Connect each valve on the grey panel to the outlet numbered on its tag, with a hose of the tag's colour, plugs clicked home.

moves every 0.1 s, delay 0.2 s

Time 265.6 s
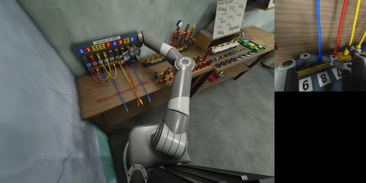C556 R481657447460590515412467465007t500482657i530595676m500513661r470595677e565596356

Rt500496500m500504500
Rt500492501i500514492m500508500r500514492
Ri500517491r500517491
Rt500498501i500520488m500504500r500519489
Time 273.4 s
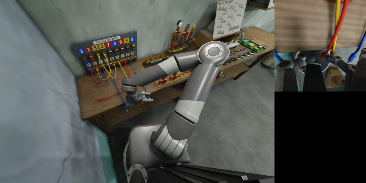C556 R499677341515598510592482535027t500474658i530625657m500524660r470622660e576565336

R503498505m500501500
hold
hold
hold
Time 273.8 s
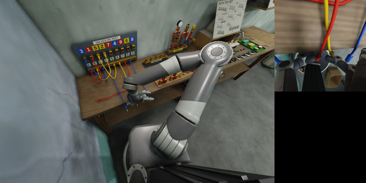C556 R500676343515598510592483534027t500474658i530625657m500524660r470622660e578564334

hold
R501500500m500500499
hold
hold
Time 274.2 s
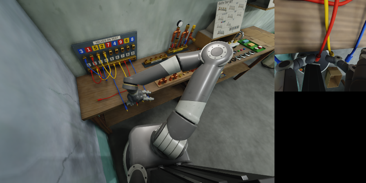C556 R500676343515598510592482534028t500474658i530625657m500525660r470622660e578564334

hold
Rm500500501
R499501500501501501500
R496502500503502503500
R495503499504502503500
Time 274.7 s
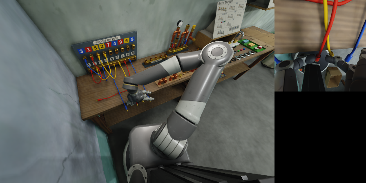C556 R500676343515598510592482534027t500474658i530625657m500524659r470622660e578564334

R497505499503501502500
R499505500
R500502500500500501500
hold
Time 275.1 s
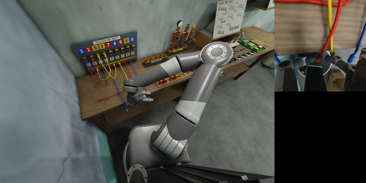C556 R499678343512598514594484531027t500474658i530625657m500524660r470622660e578565335

hold
hold
hold
hold
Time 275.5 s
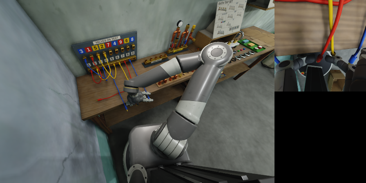C556 R499678342511598514594485531027t500474658i530625657m500524660r470622660e579565335

hold
R498502501501500500500t500505500m500495500r500503497
R497502501502500501500
Rm500495500
Rt500503500m500495500
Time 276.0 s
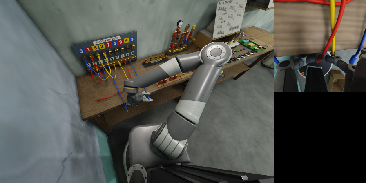C556 R498679343511598515594485531023t500475658i530625657m500522660r470621660e578565335

R500501500t500503500m500495500
Rt500503500m500495500
Rt500504500m500499500
R500500500t500503498i500498502m500494497r500502498
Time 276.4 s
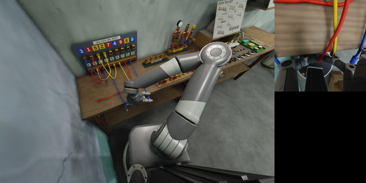C556 R498679343510598516594485531014t500479658i530625656m500516660r470621660e578565335

R500497500t500507495i500494505m500486492r500499501
R500492501t500511493i500492507m500480488r500495504
R500484501i500492506m500482490r500493505
R500476501500498500500t500512493i500492506m500482490r500492506e508491488
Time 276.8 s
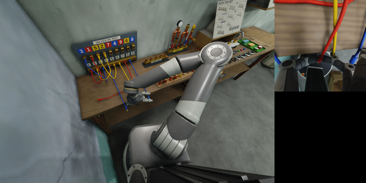C556 R498678343511598516594485531009t500481658i530622659m500514658r470619662e578565335

R500466505499494499500t500509495i500492506m500487494r500492505e510488483
R500458510498489498500t500507496i500492505m500490496r500492505e509485479
R500453516497482497500t500508496i500492505m500488495r500493504e507484478
R500452520497476495500t500510495i500492505m500485493r500493504e503483481
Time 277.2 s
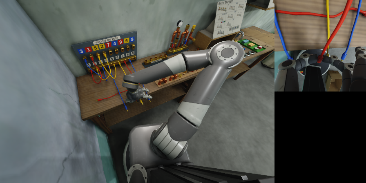C556 R498665344510598516592484537009t500481657i530612667m500513658r470609669e581560329

R499452522496474495500t500511494i500492505m500483491r500493504e499483483
R499451523497473494500t500512493i500492504m500482490e495483485
R499452523498473494500i500495502r500496502e493484486
R498455523498473494500i500497501e490485488
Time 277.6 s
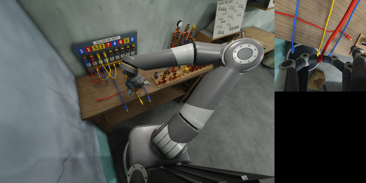C556 R498644353511598515572482567009t500481658i530602673m500513659r470601674e584553320

R496466523499473493500i500496502e487487494
R493478521500472493500r500498501e486490500
R489489520501472493500e486494504
R488497519502472494500e487497507
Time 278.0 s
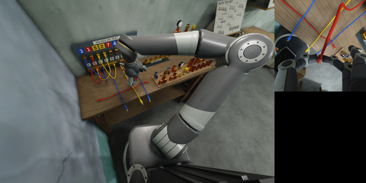C556 R496627363513597518536478591008t500481657i530597676m500513659r470598675e580547315

R487500519503471494500e491499507
R488500519503471494500e493501506
R487499519504472495500e496502505
R487499519505472496500e500504505
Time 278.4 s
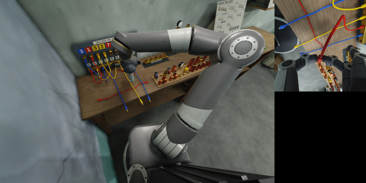C556 R491625372513596526491475596008t500481657i530595677m500513659r470597676e574546318

R488498518505471496500e503505505
R488497518505471497500e506507505
R487496518506472498500e509509505
R488495519506472498500e511511505
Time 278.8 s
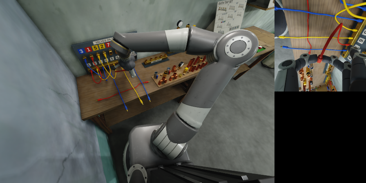C556 R485624380505593537449471581008t500481657i530595677m500513659r470597676e573547321

R488496518506471499500e513514506
R486496518507471500500e515517508
R484495517507472500500e514519510
R481495515507472501500
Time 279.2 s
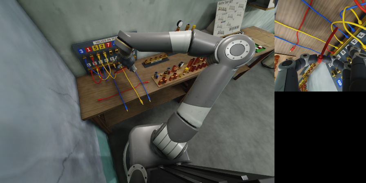C556 R479622389490589544419467548008t500481657i530595677m500513659r470597676e578552323

R478494514506471502500
R476493514506471503500
R475494514506472503500e506530520
R476495514505473504500
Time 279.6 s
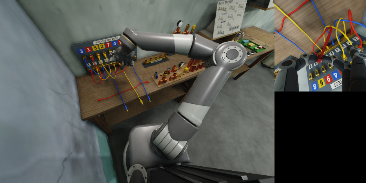C556 R470620395469585543407463505008t500481657i530595677m500513659r470597676e582560328

R479498517504477504500
R481502520503482503500
R483508523502490502500
R486512525501496501500
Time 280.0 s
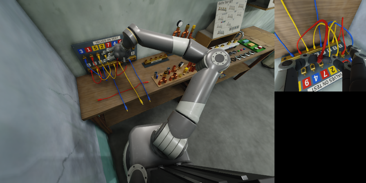C556 R459618402450580533414460468008t500481657i530595677m500513659r470597676e583573337

R490511520e488511512
R494508513e493509508
R497504506i500499500m500485492r500499500
Rt500508496i500498500m500490496r500498500
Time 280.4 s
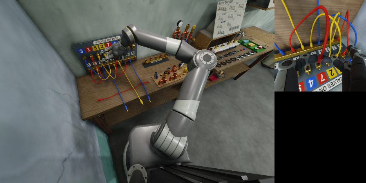C556 R454623412447579530417459462008t500481657i530595677m500513659r470597676e577579344

Rt500505497m500493498
R501499500r500498501
Ri500501500m500492496r500499500
hold
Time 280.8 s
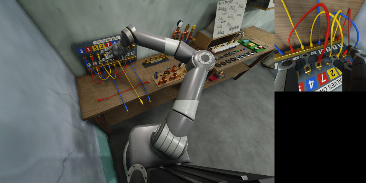C556 R453623413447579531417459462009t500481657i530593677m500514660r470594676e576580345

hold
R497502507501498501500
R494504515502495501500
R490507522503493501500
R488507525504492502500t500506497i500501500m500490495r500501500
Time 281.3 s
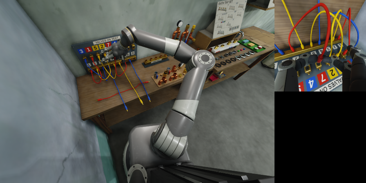C556 R453623414447579531417459461010t500481657i530594677m500514660r470593676e576581346

R489506523504493502500t500507496m500488493
R491506519502496501500t500509495m500486492e488514510
R491503513501499501500t500510495m500485491
R492503509t500506497i500498500m500490495r500499501
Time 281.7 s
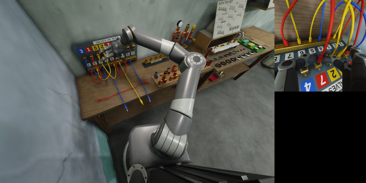C556 R448626424442576528423460450009t500481657i530595677m500514660r470594676e570587351

R494502507t500505498i500499500m500492496
R496501507r500499500
R497500506
R498499506t500506498m500490496r500501499
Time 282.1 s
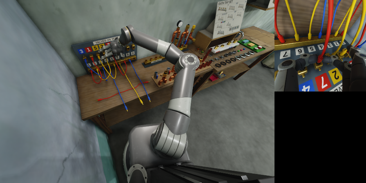C556 R445628429441576528424460449009t500481657i530593677m500514660r470594677e566590354

R498499507501500500500t500507497i500501500m500488494
R497500507t500508496m500486493
R498500506t500509496m500484492
Rt500511495m500482490
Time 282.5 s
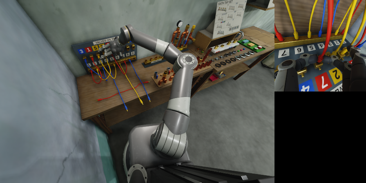C556 R444628431441576528424460449009t500481657i530594677m500514660r470594676e564590354

Rt500512494m500481489
Rm500480489
R499499503500500500500
Rt500508496i500508496m500486492r500508496
R500499501499500499500t500502499i500520488m500497498r500520489
R501499499496503497500t500497501i500521487m500504501r500524486
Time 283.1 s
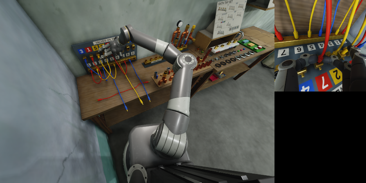C556 R443628431441575528424460449008t500482657i530595677m500514659r470594676e563590355

R503499497492505495500t500497501i500516489m500505501r500520486
R503499495490506495500t500497501i500513490m500505500r500513490
R503499495489506495500i500510492m500503500
R502500497t500499500i500506495m500501500
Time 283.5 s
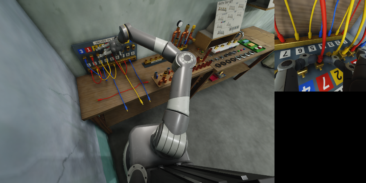C556 R444628431445579526421460454014t500480658i530615664m500517660r470618663e561587354

R500500498498501499500m500499500
hold
hold
Rt500504500m500496500
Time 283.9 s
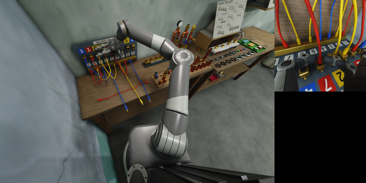C556 R445628429449584521417459463018t500479658i530624657m500520660r470625657e557584354

Rt500505500m500495500
Rm500495500
Rt500499500m500499500
Rt500503497i500497503m500492495r500498502
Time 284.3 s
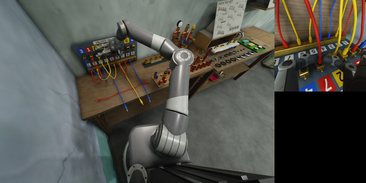C556 R445628429450584521417459463012t500481658i530624657m500516660r470625657e557584354

Rt500508495i500493506m500485491r500494505
Rt500512493i500493506m500480488r500491508
R501499500i500492506m500482489r500492507
Rt500512494i500492506m500481489r500492506
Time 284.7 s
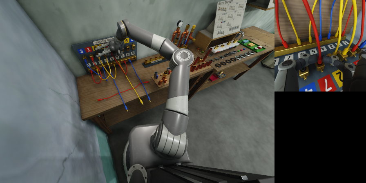C556 R445628429450584521417459463009t500482657i530620661m500514659r470621660e557584354

R500499501i500492506r500492506
R500499503i500492505r500494504
R499500506i500492505e494504503
R497500508i500492505e492505504
